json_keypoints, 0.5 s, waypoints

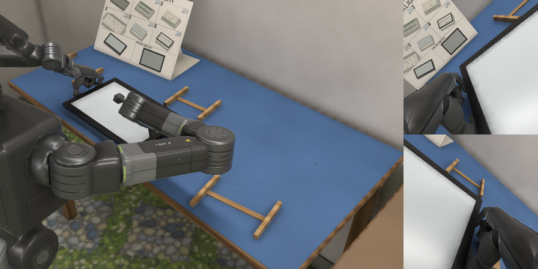R 484 -120 15, 2 0 -100, 98 -22 2, 30, tips 14 16 107, 16 79 107, 6 44 74, -10 40 66, -22 39 59. L 562 259 17, 2 0 -100, -98 19 -2, 30, tips 14 -15 107, 16 -78 107, 7 -43 74, -10 -40 66, -21 -39 60. Base. Camera -433 -829 971, 66 41 -63, 53 -85 0
{"right": {"points": [481.7, -120.6, 135.2, 459.1, -114.9, 14.9, 508.1, -126.0, 15.6], "thumb": [13.7, 15.8, 106.9], "index": [15.8, 78.6, 106.9], "middle": [6.3, 43.5, 74.3], "ring": [-9.9, 40.2, 66.1], "little": [-21.6, 39.4, 59.3]}, "left": {"points": [560.1, 259.1, 136.9, 537.5, 263.8, 16.5, 586.9, 254.0, 17.4], "thumb": [14.4, -15.4, 107.1], "index": [15.9, -78.2, 106.9], "middle": [6.6, -43.4, 74.3], "ring": [-10.2, -40.2, 66.3], "little": [-20.8, -39.0, 59.7]}, "base": [0.0, 0.0, 0.000]}

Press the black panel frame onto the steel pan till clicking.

{"right": {"points": [481.4, -122.9, 141.2, 454.1, -117.2, 21.0, 510.3, -129.1, 21.4], "thumb": [22.2, 9.0, 111.6], "index": [15.6, 82.2, 115.5], "middle": [6.3, 43.5, 74.4], "ring": [-9.9, 40.3, 66.3], "little": [-21.4, 39.4, 59.3]}, "left": {"points": [561.8, 260.4, 141.2, 534.6, 266.7, 20.9, 591.4, 254.6, 21.5], "thumb": [20.7, -8.5, 111.2], "index": [15.4, -82.8, 115.2], "middle": [6.6, -44.1, 74.4], "ring": [-10.3, -40.3, 66.7], "little": [-21.0, -39.1, 59.3]}, "base": [0.0, -0.1, 0.000]}
